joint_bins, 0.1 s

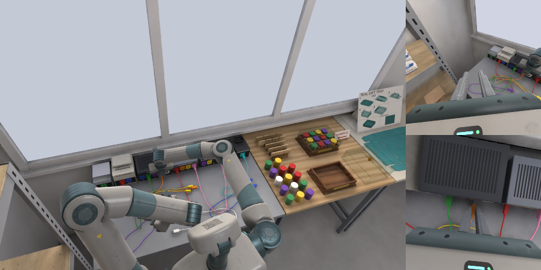R joints 97 13 -111 77 -93 69 -103, 744 -47 48, 25 -5 -97, -18 -98 0, 12. L joints 154 13 -95 142 -63 102 -28, 366 155 403, 64 51 -57, 62 -79 0, 30. Torso joints 634. Base. Camera -183 212 1348, 61 -35 -71, -47 -88 3

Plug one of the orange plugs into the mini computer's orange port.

127 127 128 124 129 128 125 0 128 128 128 128 128 128 128 59 128 128 128 128
